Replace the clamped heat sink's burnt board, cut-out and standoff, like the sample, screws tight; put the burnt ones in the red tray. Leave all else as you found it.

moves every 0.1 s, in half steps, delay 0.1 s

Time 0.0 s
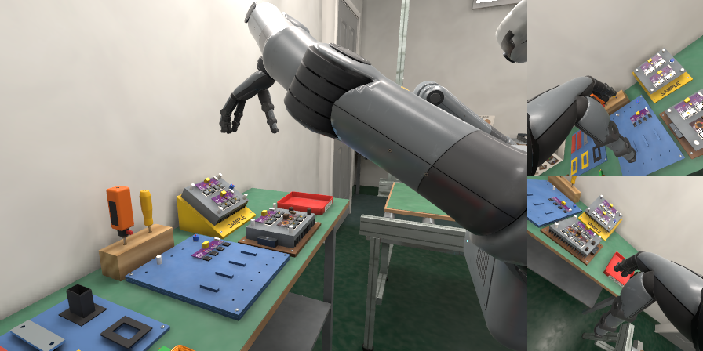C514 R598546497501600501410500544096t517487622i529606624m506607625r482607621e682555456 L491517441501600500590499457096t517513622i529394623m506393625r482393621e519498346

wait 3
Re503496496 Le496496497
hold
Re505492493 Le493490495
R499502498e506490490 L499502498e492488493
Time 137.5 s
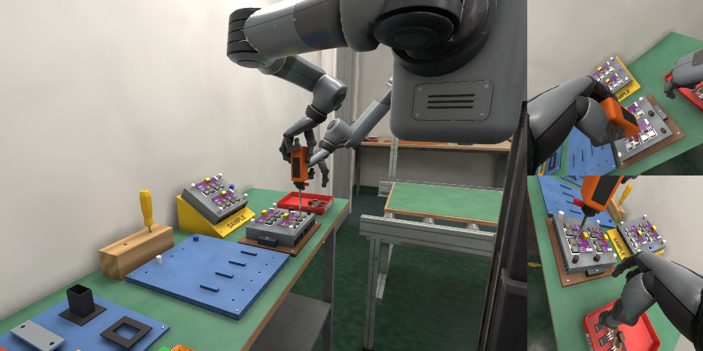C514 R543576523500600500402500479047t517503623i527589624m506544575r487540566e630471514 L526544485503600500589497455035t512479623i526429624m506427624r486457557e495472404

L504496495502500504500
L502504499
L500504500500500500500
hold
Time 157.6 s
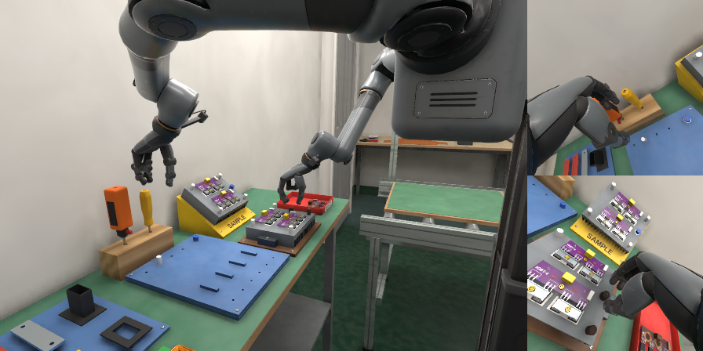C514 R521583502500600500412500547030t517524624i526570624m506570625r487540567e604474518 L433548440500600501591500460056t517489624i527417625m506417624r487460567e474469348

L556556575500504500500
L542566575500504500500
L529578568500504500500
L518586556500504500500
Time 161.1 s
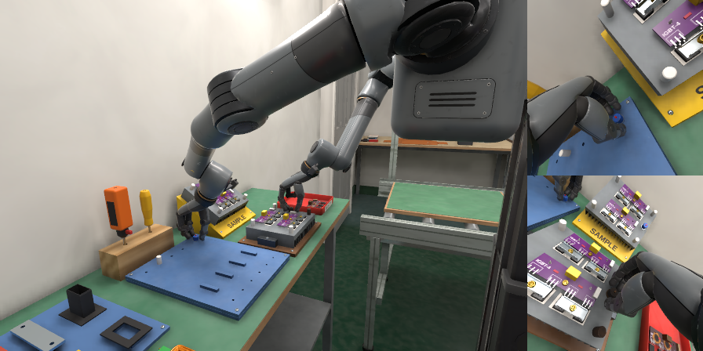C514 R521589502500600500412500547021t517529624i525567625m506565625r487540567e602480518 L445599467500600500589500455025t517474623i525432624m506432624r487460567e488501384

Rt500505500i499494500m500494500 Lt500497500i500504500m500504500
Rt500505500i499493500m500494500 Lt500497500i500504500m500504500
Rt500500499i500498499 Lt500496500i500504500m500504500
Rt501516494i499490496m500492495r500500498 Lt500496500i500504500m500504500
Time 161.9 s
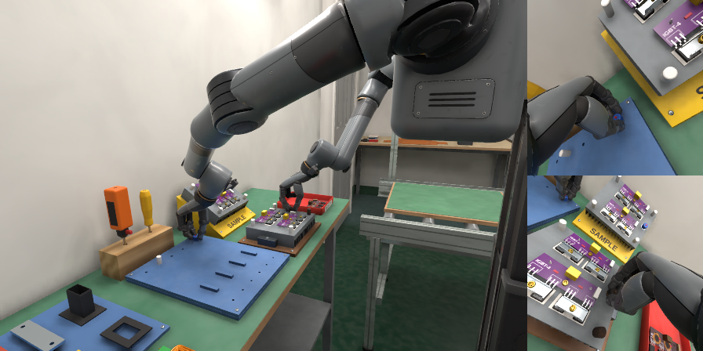C514 R521590502500600500412500547007t517535623i525559625m506558625r487540564e602480518 L445599467500600500589500455011t517468624i525440625m506441625r487460567e488501384

Rt504528488i499482493m500483491r500500497 Lt501487496i499506498m500504498r500500497
R500500500r500500497 L500498500t501490497i500505498m500504498r500500497
R500494500t505532484i498480491m500482489r500500497 L500492500t501491497i500505498m500505498r500500497
R502484499t506534483i498479491m500481489 L499484498t501491497r500500497
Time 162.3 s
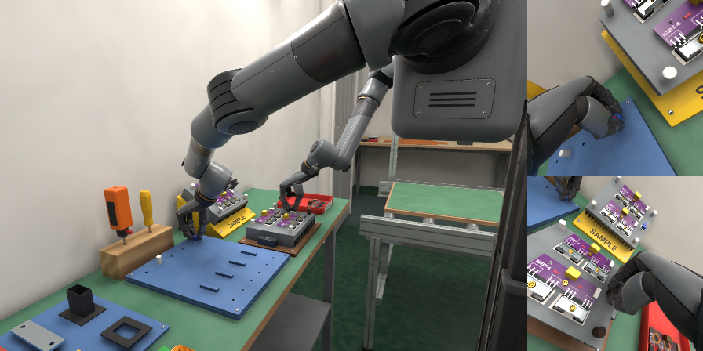C514 R521589502500600500412500547007t517536623i525559625m506558625r487540560e602480518 L445599467500600500589500455009t517466623i525441624m506441624r487460565e488501384

R500472500r500501498 L499474498t501490497r500500497
R500468500 L502468499i500506498r500500497
R500478500t506535482m500480488r500501499 L500476500r500500497
R500492500i498478490r500501499
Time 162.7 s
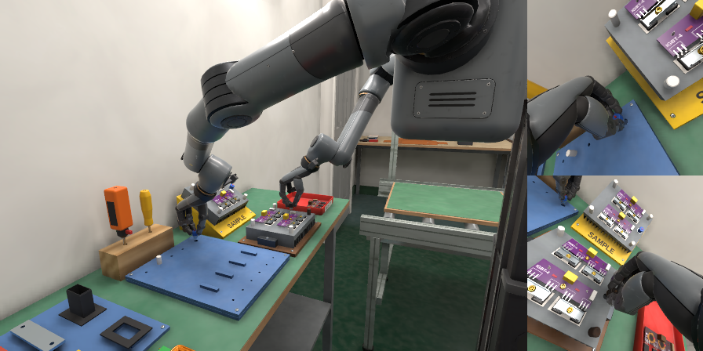C514 R521584502500600500412500547006t517536623i525559625m506558625r487541558e603476518 L445594466500600500589500455008t517466623i525441624m506441624r487460561e485498382

Rt506536481m500479487r500501499 Lt501489497m500505498r500499498
Rr500501499 Lr500499498
Rt506537480i498477489 Lt501488497
Lr500499499
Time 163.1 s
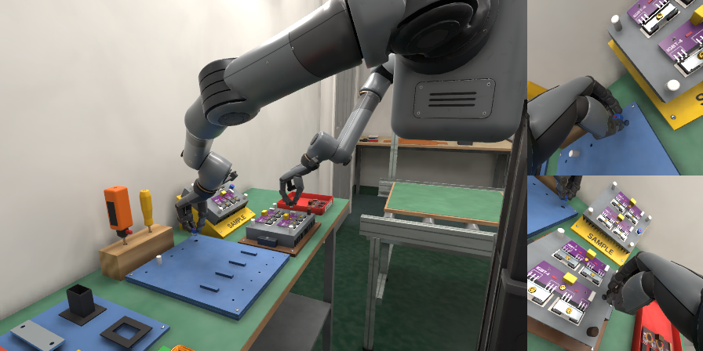C514 R521584502500600500412500547006t517536622i525559625m506558625r486542557e604476518 L445593467500600500589500455008t517466623i525441624m506441624r487459558e485497382

Li499507498m500506497
Lt502488496r500499499
hold
Lt502487496
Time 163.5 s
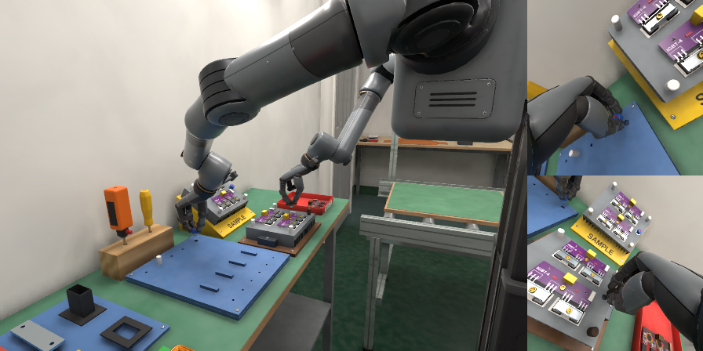C514 R521583502500600500412500547006t516536622i525559625m506558625r486543556e604476518 L445593466500600500589500455008t517466623i525441624m506441624r487458557e485497382

hold
hold
R500490500t507531485i498481492m500481489 L502488499500502500500
R501482506t506525489i499484494m500484491 L504476498
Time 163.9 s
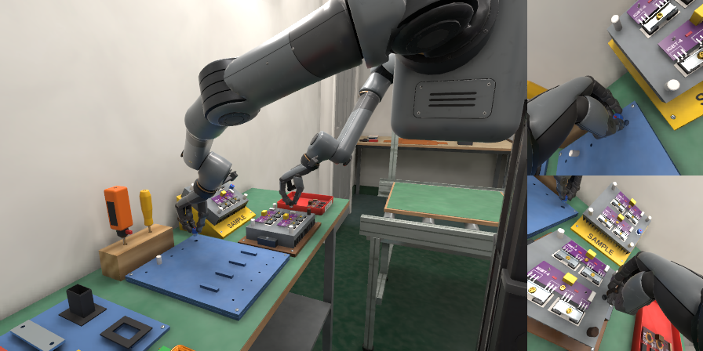C514 R521583502500600500412500547006t516536622i525559625m506558625r486543556e604476518 L445593466500600500589500455008t517465623i525441624m506441624r486458556e485497382

R505482522t505522491i499486494m500486492e510478502 L512458496500504500500
R513488541t504519493i499487495m500488493 L526446493500508500500
R519494565t503517494i499488496 L553452485500510500500
R524498583t502516495m500489494 L582468479498510501500
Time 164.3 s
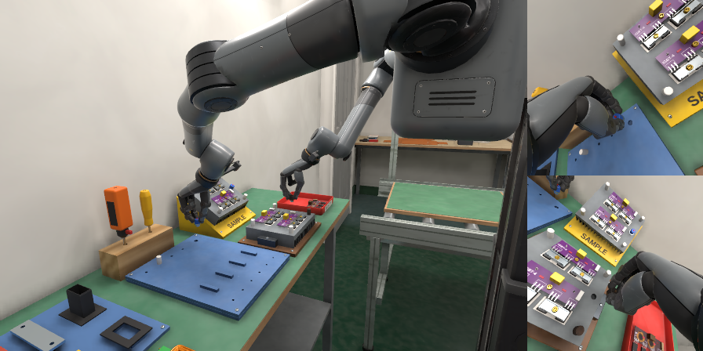C514 R522580508500600500412500547007t518535623i525560625m506558625r486543556e606472518 L449583465500600501587500451008t517465623i525441624m506441624r486458556e481491377

R526498595t502515495i499489496m500490495 L601484478498510501500
R527500601t501515495m500491495 L608494481499510498500
R528500603i499490496m500493496e521494498 L613502494499512498500e500504500
R527500601t501515495e515498499 L610502516499512498500e508514519
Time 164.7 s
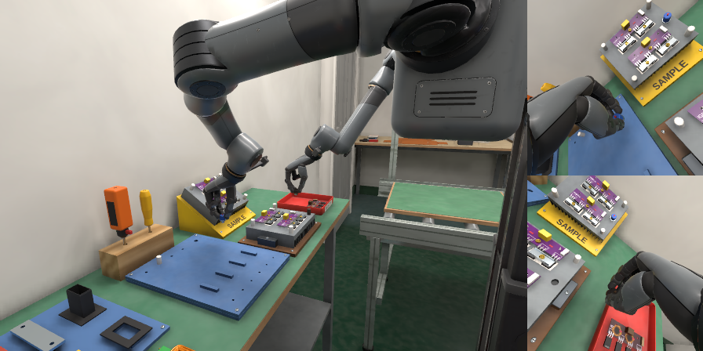C514 R528580529500600500412501547007t518534623i525559625m506556624r486543556e613470517 L470580461500600500583500445008t517465623i525441624m506441624r486458556e478486371

R525500602i499491497m500493497e515508499 L604502542499512498500
R527502601e513518500 L594500561500510500500
R527512597e509530500 L588500576498510501500e521510539
R523526585503500501500m500493497e504546498 L582500581498510501500e543518577
